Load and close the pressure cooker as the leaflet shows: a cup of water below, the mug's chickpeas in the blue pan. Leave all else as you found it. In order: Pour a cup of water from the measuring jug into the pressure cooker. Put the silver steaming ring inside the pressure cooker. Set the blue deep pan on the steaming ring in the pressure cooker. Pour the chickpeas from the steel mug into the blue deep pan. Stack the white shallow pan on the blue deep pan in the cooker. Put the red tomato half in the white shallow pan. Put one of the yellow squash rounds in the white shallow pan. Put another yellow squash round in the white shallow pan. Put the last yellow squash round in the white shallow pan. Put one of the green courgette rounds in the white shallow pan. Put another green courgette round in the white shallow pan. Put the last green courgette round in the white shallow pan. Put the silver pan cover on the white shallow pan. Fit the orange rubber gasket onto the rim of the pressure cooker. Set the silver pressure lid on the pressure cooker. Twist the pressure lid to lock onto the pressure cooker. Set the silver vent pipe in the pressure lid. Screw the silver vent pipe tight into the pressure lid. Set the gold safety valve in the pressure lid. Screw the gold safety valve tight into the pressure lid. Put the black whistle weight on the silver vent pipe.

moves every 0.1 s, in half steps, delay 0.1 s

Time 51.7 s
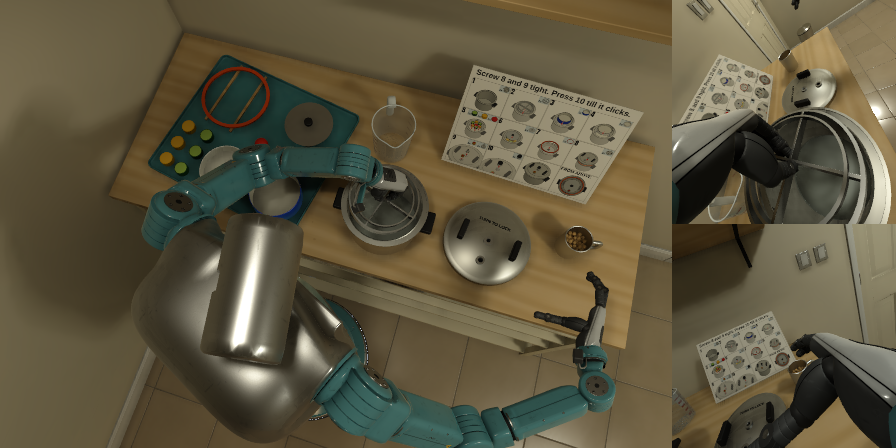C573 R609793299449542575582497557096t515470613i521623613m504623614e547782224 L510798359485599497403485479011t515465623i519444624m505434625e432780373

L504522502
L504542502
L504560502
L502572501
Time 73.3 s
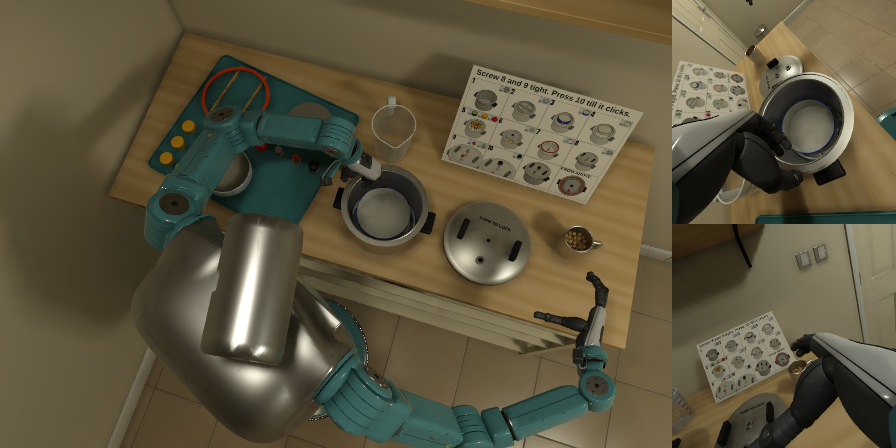C573 R609793299449542575582497557096t515470613i521623613m504623614e547782224 L490796371470595505405470503034t515478624i522429625m504429625e418765389

L444486546504464491500
L444488546504464491500
L444488546504464491500
L444488546504464491500
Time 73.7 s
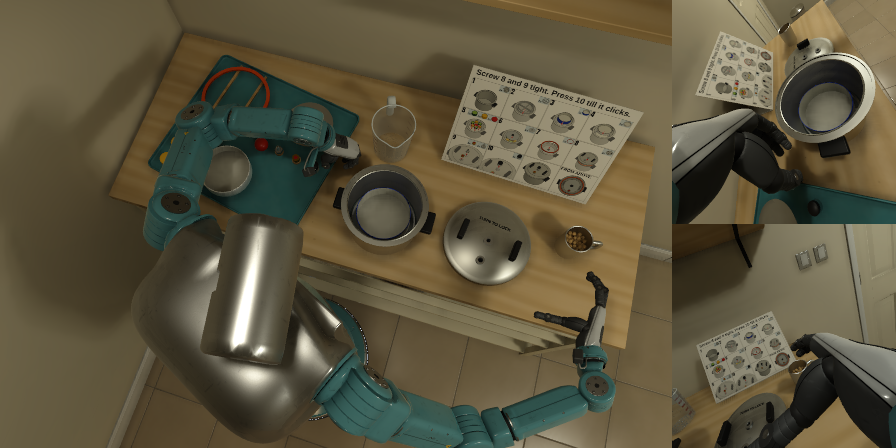C573 R609793299449542575582497557096t515470613i521623613m504623614e547782224 L479794381477597500405477477034t515478624i522429625m504429625e402764391

L444486546504464491500
L444486546504464491500
L444488546505464489500
L444488546505464489500
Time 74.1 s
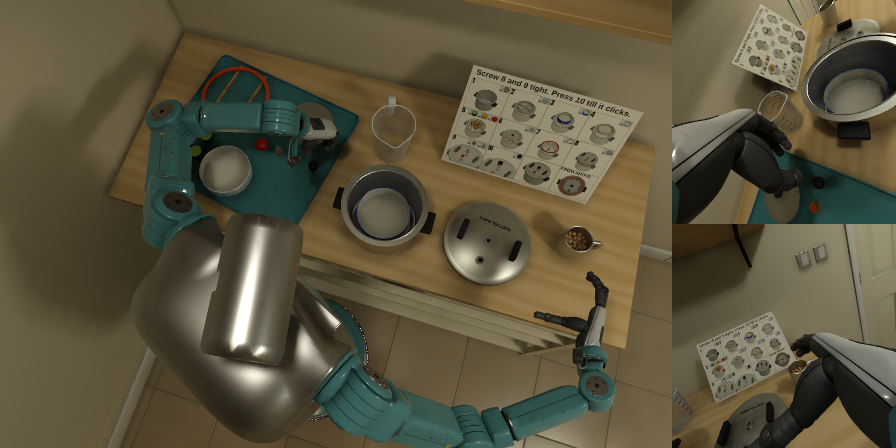C573 R609793299449542575582497557096t515470613i521623613m504623614e547782224 L467791391484599498413485452034t515478624i522429625m504429625e386760391

L444488546504464491500
L444488546504464491500
L444488546504464491500
L445488544504466491500
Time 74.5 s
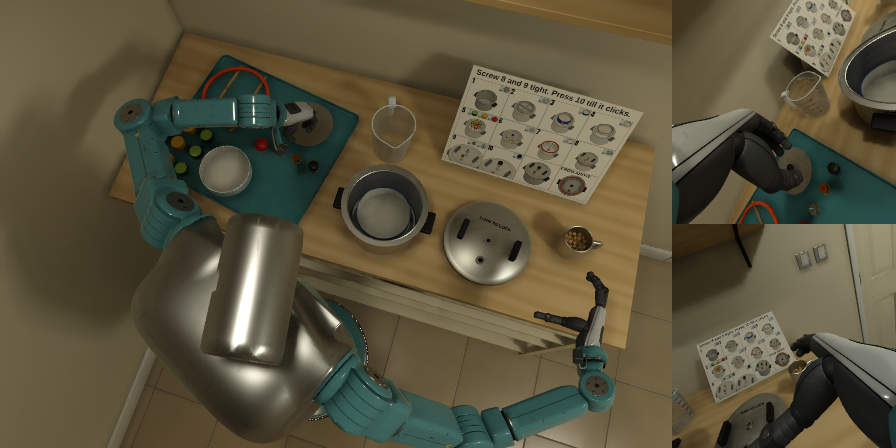C573 R609793299449542575582497557096t515470613i521623613m504623614e547782224 L456788400493600498428493431034t515478624i522429625m504429625e371754387

L452488538504470491500
L460490533503474493500
L470494525502482494500
L480496516502488496500
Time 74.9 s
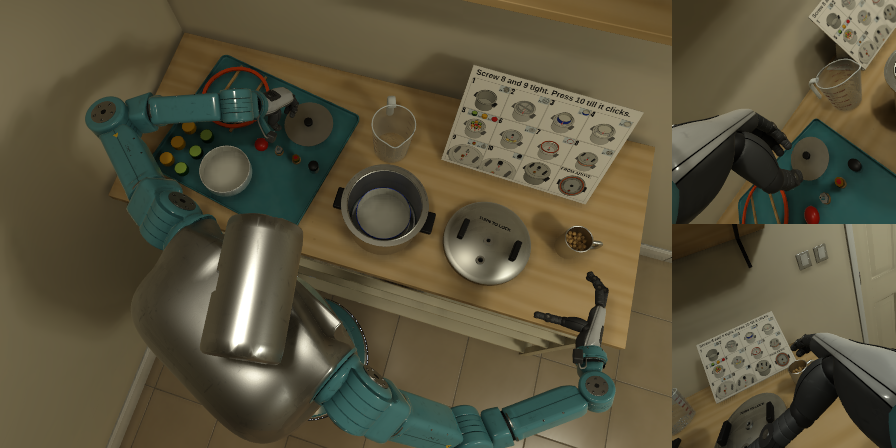C573 R609793299449542575582497557096t515470613i521623613m504623614e547782224 L446786409500600499445499416034t515478624i522429625m504429625e359743383

L491498507
L497500503500498500500
hold
hold
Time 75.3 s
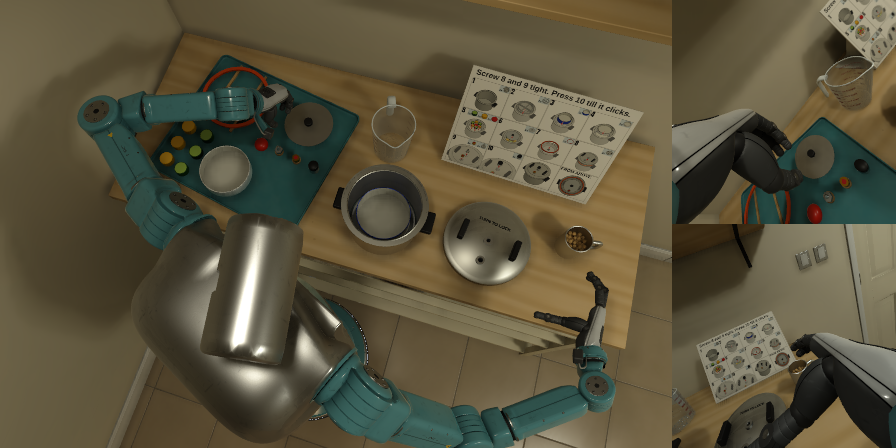C573 R609793299449542575582497557096t515470613i521623613m504623614e547782224 L445785410500600499447500415034t515478624i522429625m504429625e358742382

B500500501
B500499509
B501497523
B502494539
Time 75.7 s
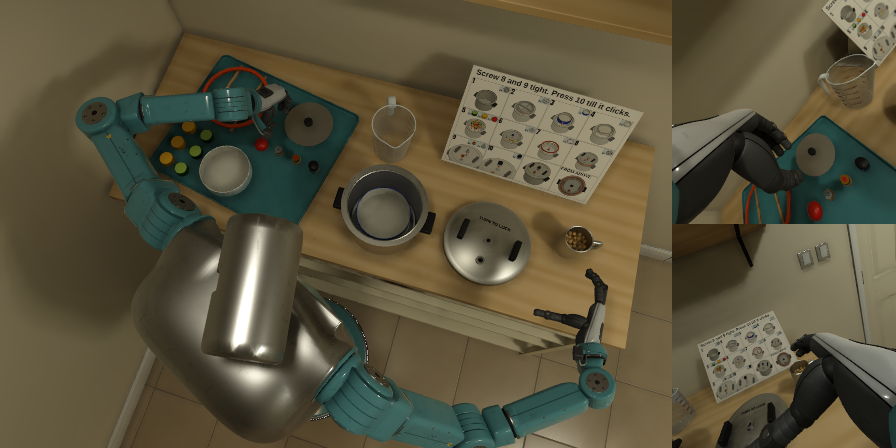C573 R608793302448542574581497559096t515470613i521623613m504623614e547782225 L442786410500600499449500414034t515478624i522429625m504429625e357742381

B503492552
B503491562
B503491567
B504490568
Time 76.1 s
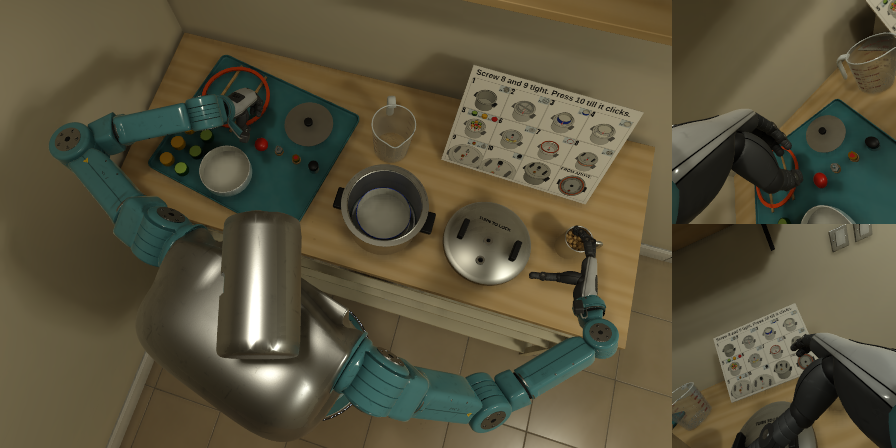C573 R605793328436542564570497571096t515470613i521623613m504623614e557782240 L424786407500600500464500407034t515478624i522429625m504429625e345742367

L500500500 B504491565
B503492557
B502493546
B501495532
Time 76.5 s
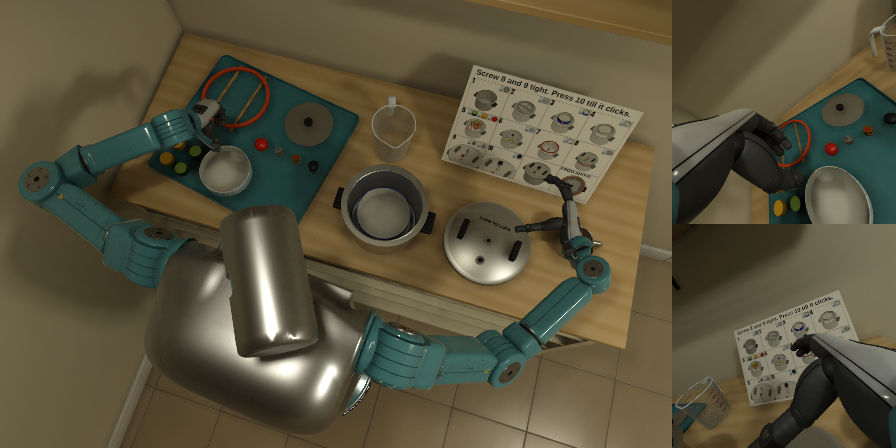C573 R596793356425542551555497583096t515470613i521623613m504623614e565782262 L403786400500600500482500402034t515478624i522429625m504429625e333742345

B501498515
hold
hold
hold
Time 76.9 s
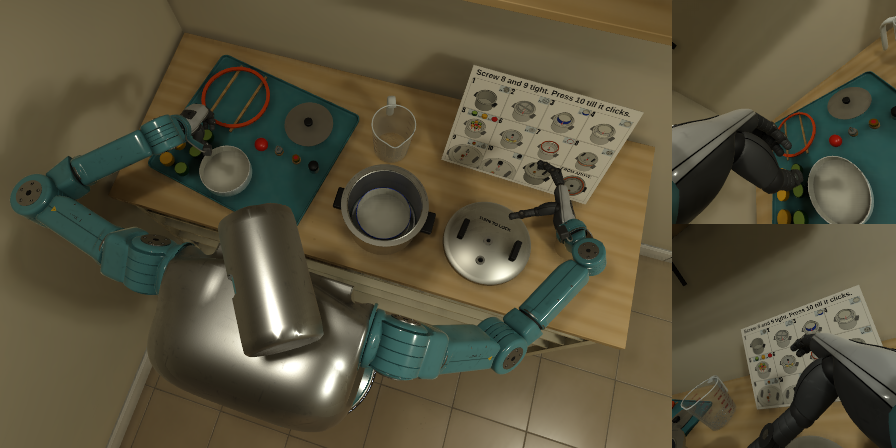C573 R594793362423542548552497585096t515470613i521623613m504623614e567782269 L399786398500600500486500401034t515478624i522429625m504429625e331742337

hold
hold
hold
Rt500501501i500499502
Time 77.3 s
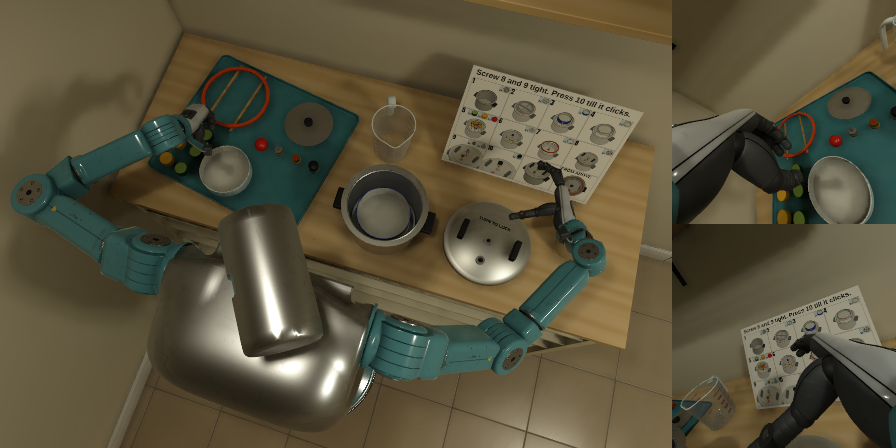C573 R594793362423542548552497585096t515470613i521623613m504623614e567782269 L399786398500600500486500401034t515478624i522429625m504429625e331742338

Rt500505504i500495505m500497503
Rt501510507i500488509m500491507
Rt500514508i500485509m500486509
Rt502513507i500487507m500486508
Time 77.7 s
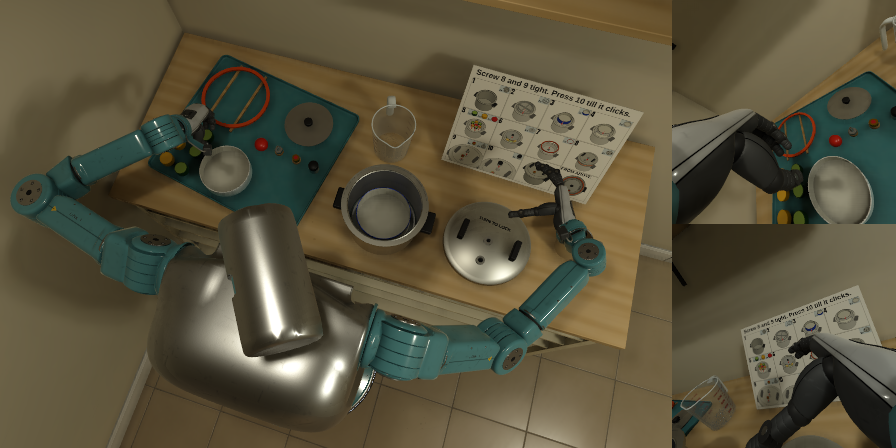C573 R594793362423542548552497585096t516477618i521616619m504618619e567782269 L399785398500600500486500401034t515478624i522429625m504429625e331742338

hold
Rt500504502
hold
Rt498502500i500499500m500498500
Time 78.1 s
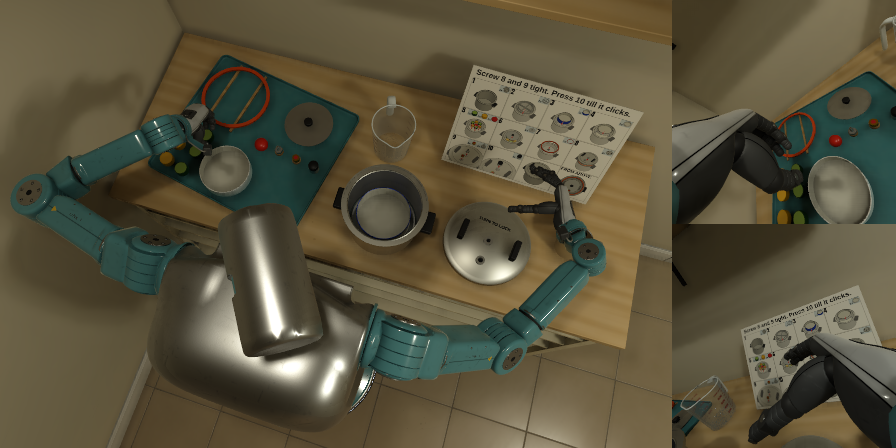C573 R594793362423542548552497585096t516487623i521605625m504606625e567782269 L399786398500600500486500401034t515478624i522429625m504429625e331742338

R502502496500502500500t499505501i500496500m500494500
R505504493500506500500t499506502i500499501m500499501
R509508489500514500500t500515503i500495501m500496501
R512514481500522500500t500502500i501502499m500498500
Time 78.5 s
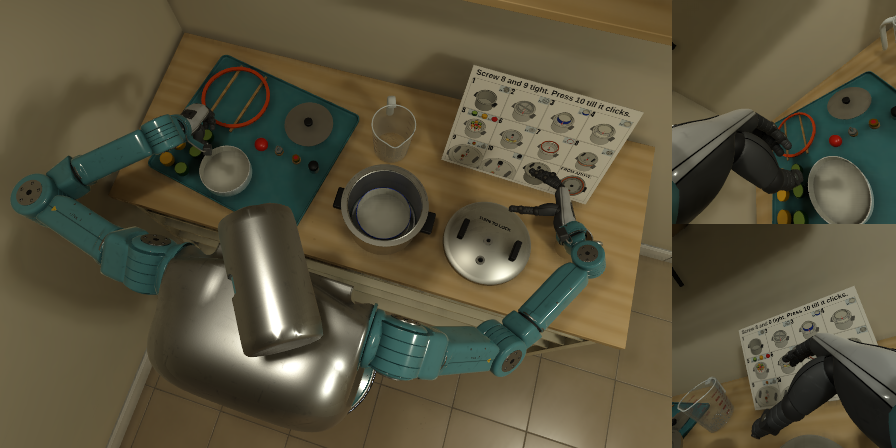C573 R595794361426543552556497583092t515495625i521599626m504603626e566783266 L399786398500600500486500401034t515478624i522429625m504429625e331742338

R517518475499530502500t500507501i500499500m500497500
R521520470499536502500t500494499i500504499
R522520468498538499500i500501500
R522520468498538499500
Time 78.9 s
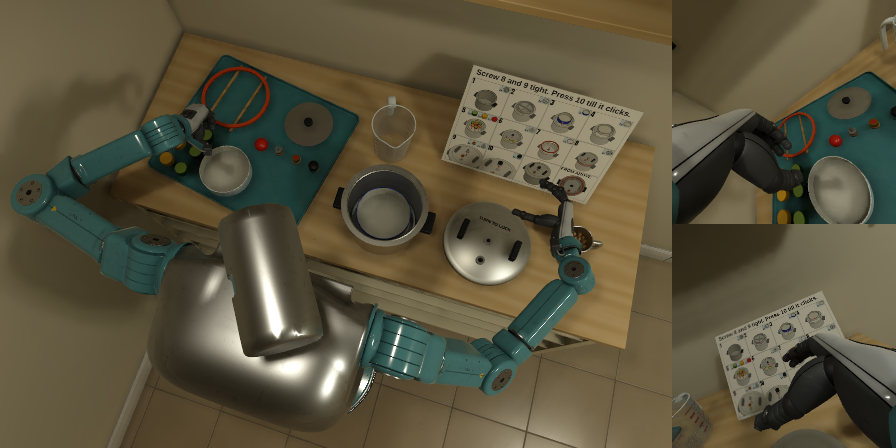C573 R600798355441543568575498566091t515495625i521601626m504600626e560788255 L399786398500600500486500401034t515478624i522429625m504429625e331742338

R522518468499538502500
R521516470499538502500
R521514470500538500500
R521512470500536500500
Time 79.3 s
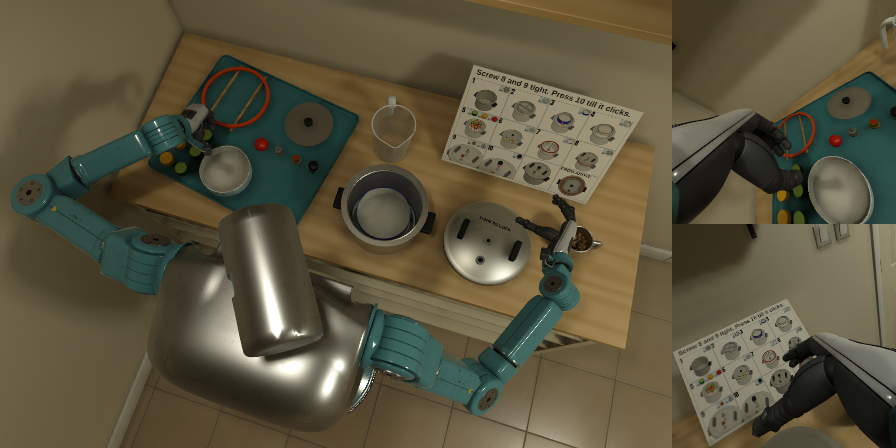C573 R605801350459543580589499546092t515493625i521600626m504600626e555791248 L399785398500600500486500401034t515478624i522429625m504429625e331742338

R521508470500536500500
R520506472498538499500
R520506472497540501500
R520506472499538502500
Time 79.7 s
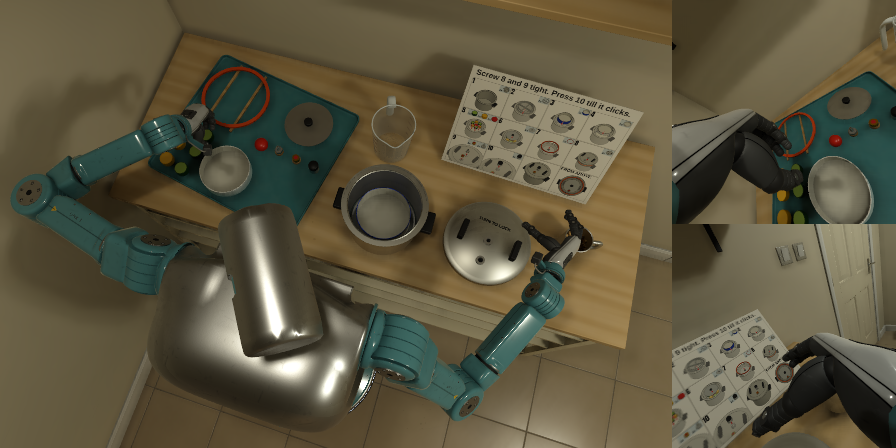C573 R610803344482544588598499521092t515493625i521600626m504600626e546795245 L399785397500600500486500401034t515478624i522429625m504429625e331742338

R520512472500538500500
R522518472498538499500
R522526472497538501500e442524545
R522530472497538501500e447518543
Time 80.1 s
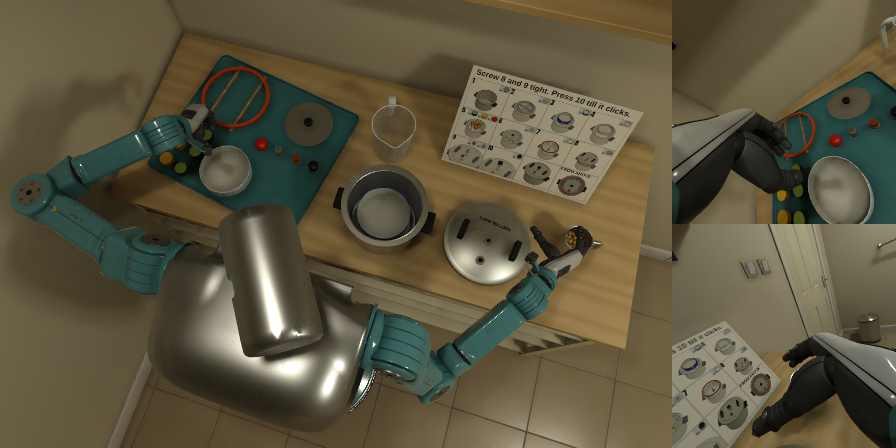C573 R615806338507544590600500493092t515493625i521600626m504600626e532803253 L399785398500600500486500401034t515478624i522429625m504429625e331742338

R522534472500538500500e445516553
R521538474500540500500e443512570
R521544476498540499500
R521546476497538501500e455500572
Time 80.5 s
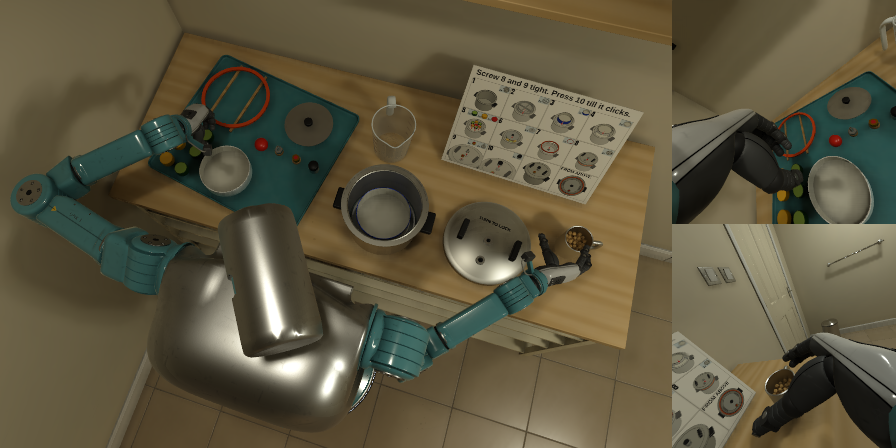C573 R621813332531544584594500465092t515493625i521600626m504600626e521806264 L399785398500600500486500401034t515478624i522429625m504429625e331742338

R518544477497534501500e469498559
R517538479498530499500e479494552
R513530484498524499500e486494544
R508520490500516500500e492494529
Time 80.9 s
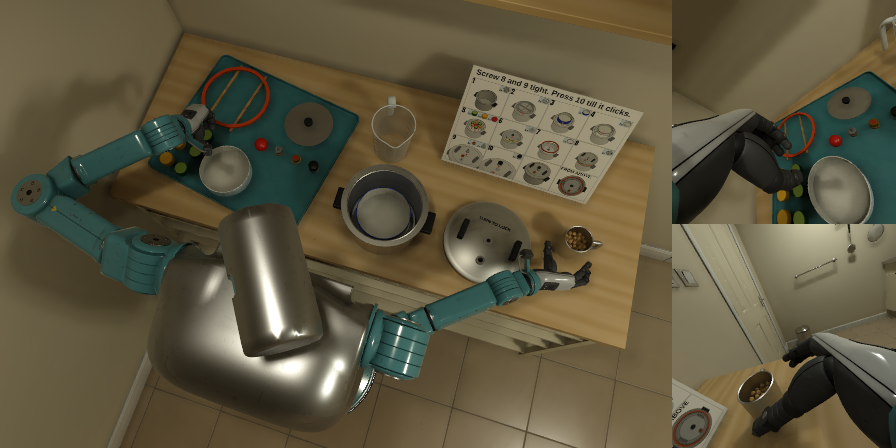C573 R626822327550545574583500444092t515493625i521600626m504600626e514806277 L399785398500600500486500401034t515478624i522429625m504429625e331742338

R504510495499508502500e498496516
Re500498506
hold
hold
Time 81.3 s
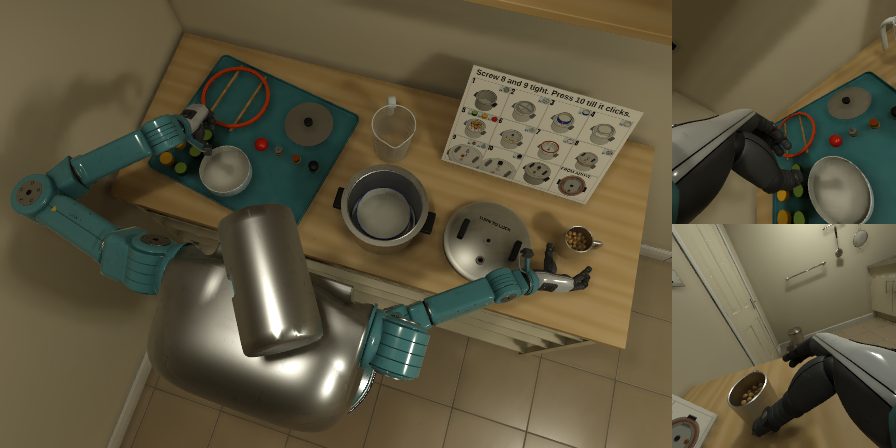C573 R627824326553546571580500440092t515493625i521600626m504600626e513805281 L399786398500600500486500401034t515478624i522429625m504429625e331742338

hold
R504506506e506500502
R509512515e511498505
R515520526501502498500e521496513
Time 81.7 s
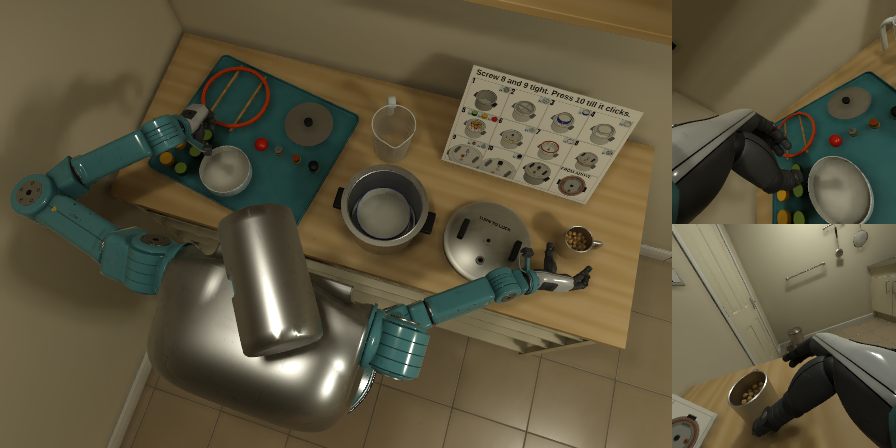C573 R627825326553546571580500440092t515493625i521600626m504600626e514805281 L399786397500600500486500401034t515478624i522429625m504429625e331742338

R523526533e528492522
R524530536e532490526
R525528534e533490525
R522526531e531488524
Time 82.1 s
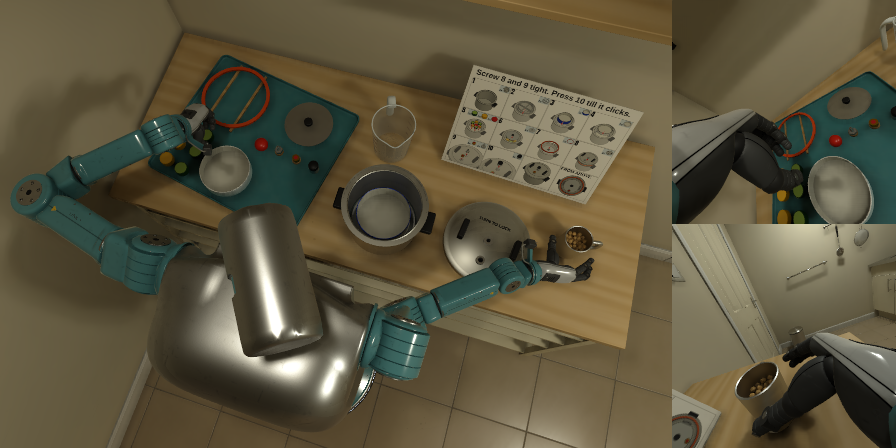C573 R632830333554545571579500439092t515493625i521600626m504600626e519803285 L399785398500600500486500401034t515478624i522429625m504429625e331742338

R522522526e530486527
R517518522
R513514516
hold
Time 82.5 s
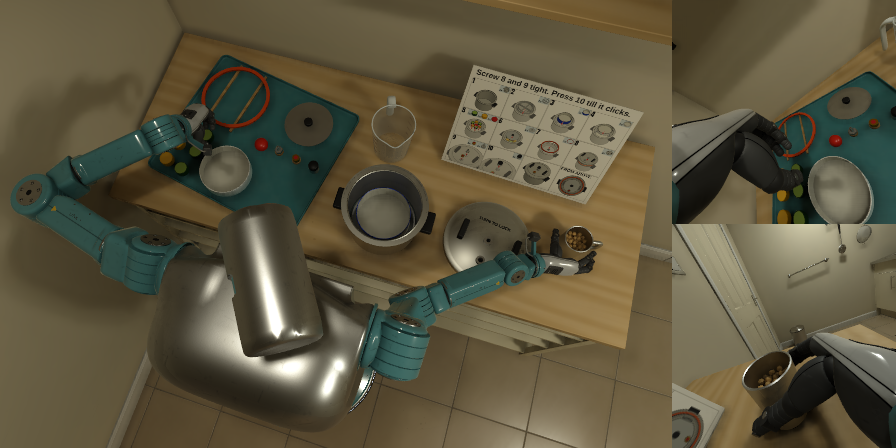C573 R636834339554545571579500439092t515493625i521600626m504600626e525801291 L399785398500600500486500401034t515478624i522429625m504429625e331742338

R501502503
hold
hold
Rt500502500i500499500m500498500
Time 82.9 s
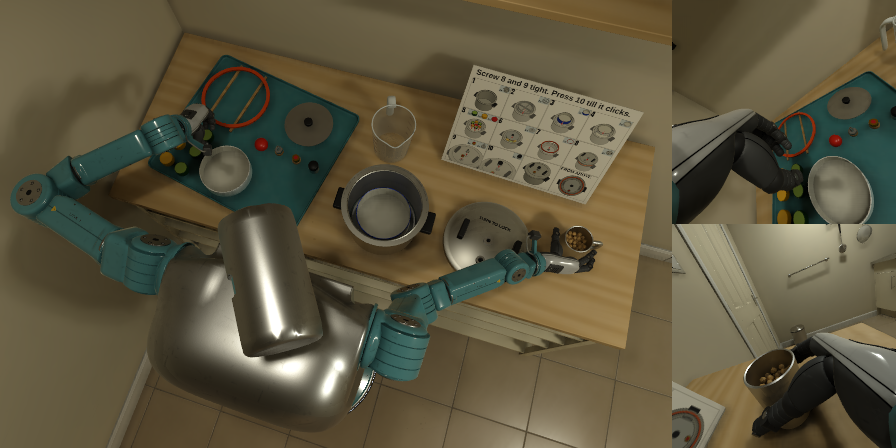C573 R636835339554545571579500439092t515493625i521600626m504600626e526800293 L399786398500600500486500401034t515478624i522429625m504429625e331742338

Rt500504500i500496500m500496500
hold
Rt500504500m500496500
Rt500504500i500497500m500496500
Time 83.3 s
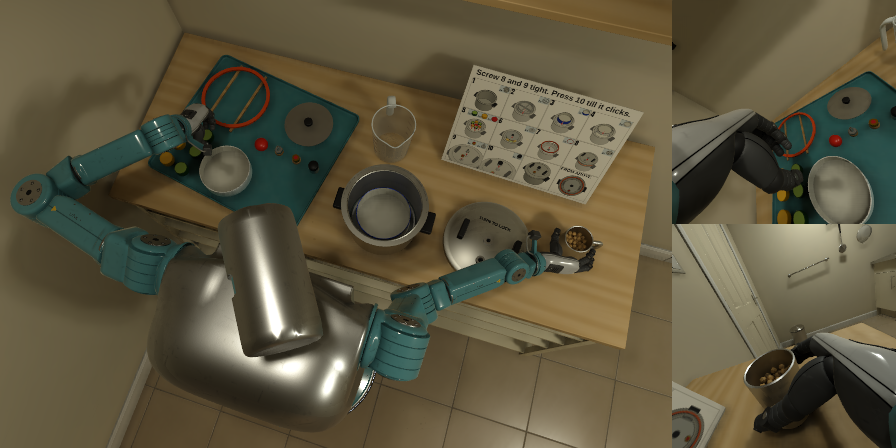C573 R636835339554545571579500439084t515497625i521596626m504597626e526800293 L399786398500600500486500401034t515478624i522429625m504429625e331742338

Rt500504500m500496500
Rt500503500m500496500
Rt500503500i500498500m500495500
Rt500503500m500495500
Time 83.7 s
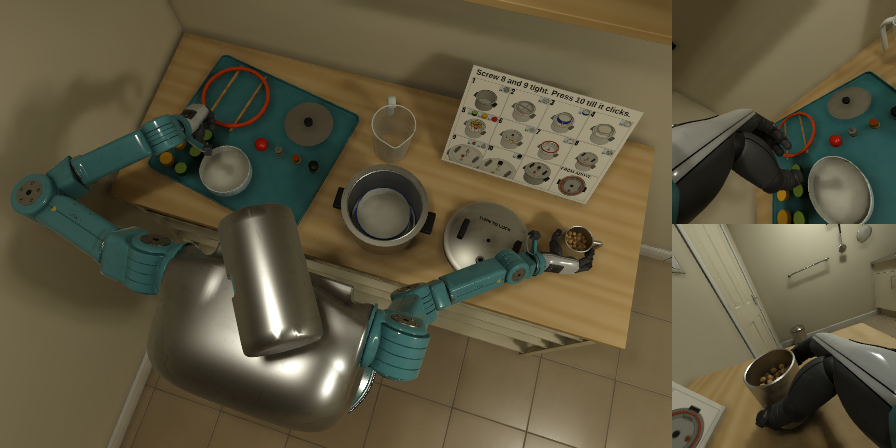C573 R636835339554545571579500439076t515502625i521594626m504592626e526800293 L399786398500600500486500401034t515478624i522429625m504429625e331742338

Rt500503500i500498500m500495500
Rt500503500i500498500m500495500
Rt500503500m500495500
Rt500503500i500498500m500500499
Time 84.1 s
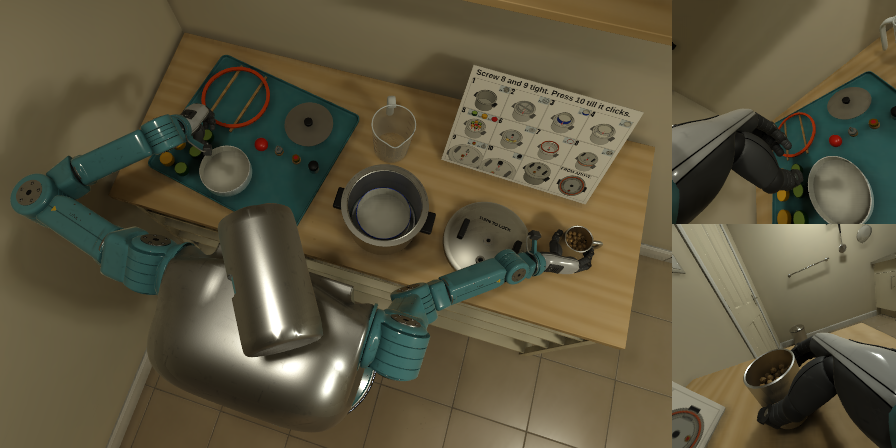C573 R636835339554545571579500439069t515505625i521591626m504586626e526800292 L399786398500600500486500401034t515478624i522429625m504429625e331742338

Rt500498500i500498500
Rm500501500
Ri500498499
Ri500498499
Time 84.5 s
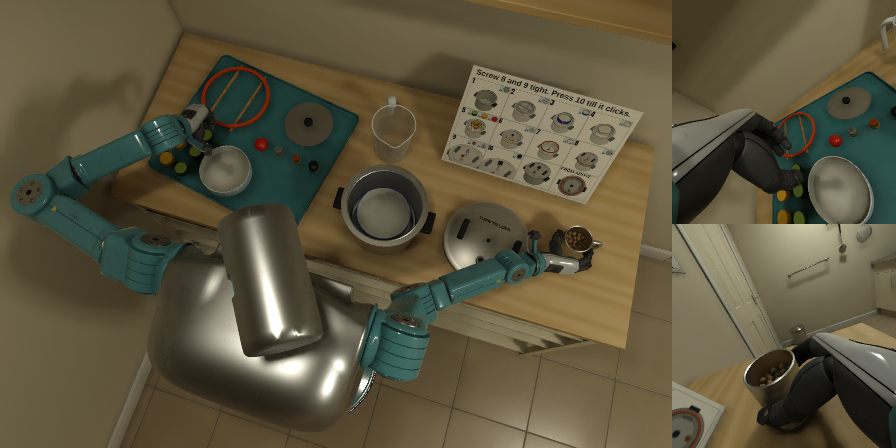C573 R636835339554545571579500439070t515503625i521589626m504587625e526800293 L399786398500600500486500401034t515478624i522429625m504429625e331742338

Rt500499500i500497500
Ri500494500
Rt500498500
Ri501500500
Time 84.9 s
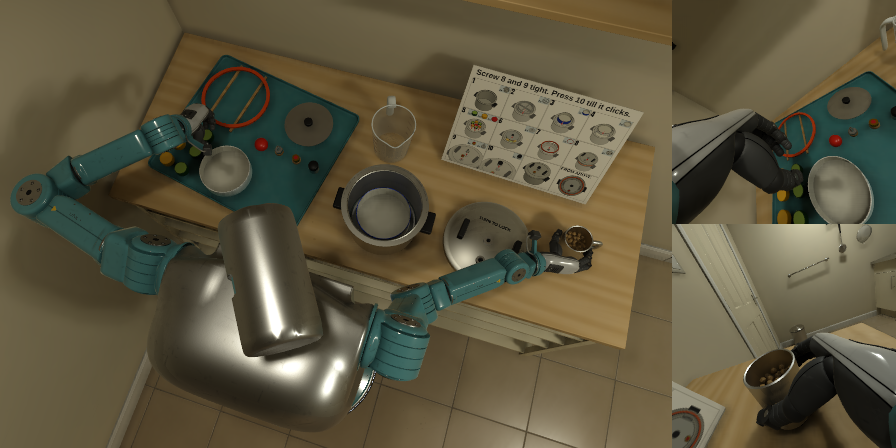C573 R636835339554545571579500439068t515502625i521584625m504587626e526800292 L399785398500600500486500401034t515478624i522429625m504429625e331742338

Rt500512500i500494500m500496499
Rt501525499i500486499m500491499
Rt502535496i499479497m500489498
Rt502531496
